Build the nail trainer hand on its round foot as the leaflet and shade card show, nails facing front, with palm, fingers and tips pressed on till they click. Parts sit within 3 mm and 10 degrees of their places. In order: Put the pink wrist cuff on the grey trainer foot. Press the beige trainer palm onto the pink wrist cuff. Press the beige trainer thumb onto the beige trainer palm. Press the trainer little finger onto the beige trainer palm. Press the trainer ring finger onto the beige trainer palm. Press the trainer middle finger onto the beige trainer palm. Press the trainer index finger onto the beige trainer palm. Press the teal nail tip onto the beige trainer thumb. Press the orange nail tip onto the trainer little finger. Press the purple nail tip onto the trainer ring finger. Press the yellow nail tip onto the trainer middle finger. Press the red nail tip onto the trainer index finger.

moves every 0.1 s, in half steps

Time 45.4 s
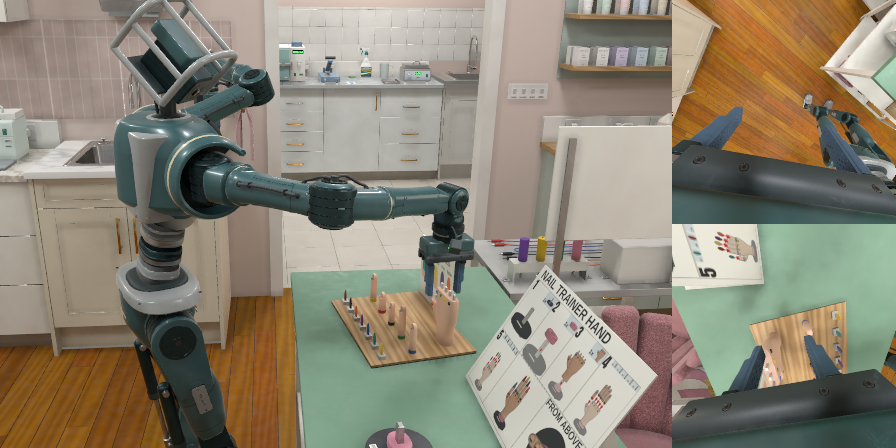C520 R562656586499600500404499473056e500592542 L402607774501600500548499412110e446563715

R534466588502498499500
R526486571
R517514549
R508532525
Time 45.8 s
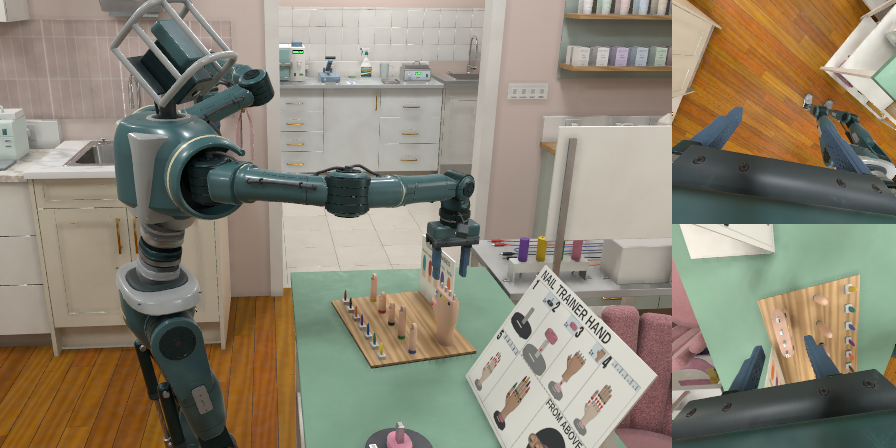C520 R567655600499600501404499473056e507590555 L402606774501600500548499412110e446563715

R504538507
R500524500
R500508500
hold
R500500500
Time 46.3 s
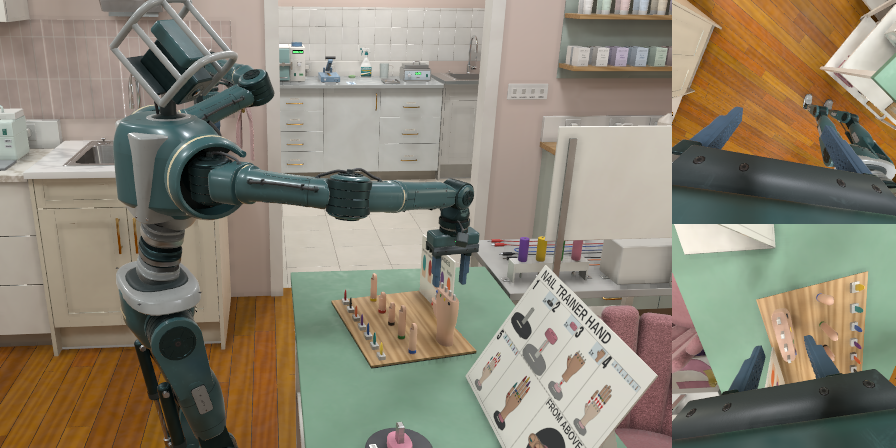C520 R568659600499600501404499473056e508592556 L402606774501600500548499412110e446563715

R500502500
R500518500
R498538501497498499500
R500554500
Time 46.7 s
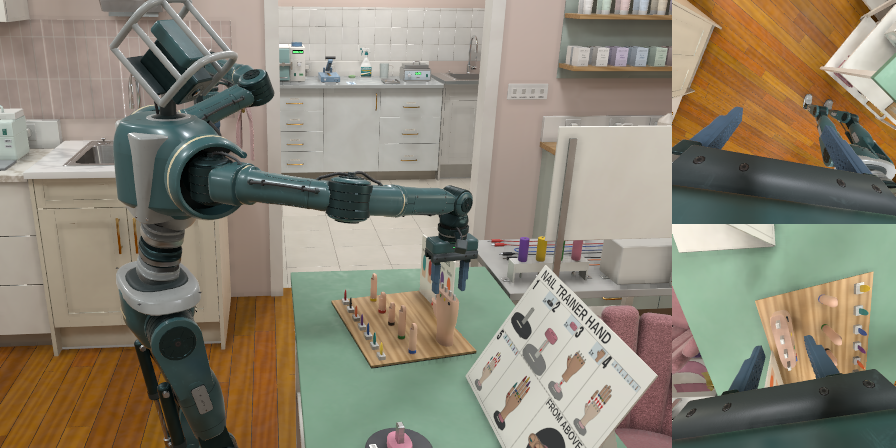C520 R567663600500600500404500472056e508594557 L402606774501600500548499412110e446563715

R501562502500500500500
R500558500
R500544500
R500524500
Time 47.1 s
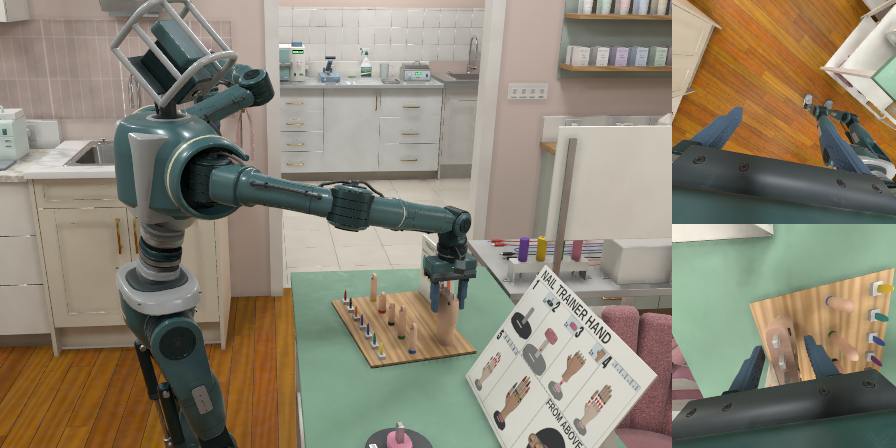C520 R567676600499600500404499472056e509599559 L402606774501600500548499412110e446563715

hold
hold
R500500500500500500460
R500500500500500500460
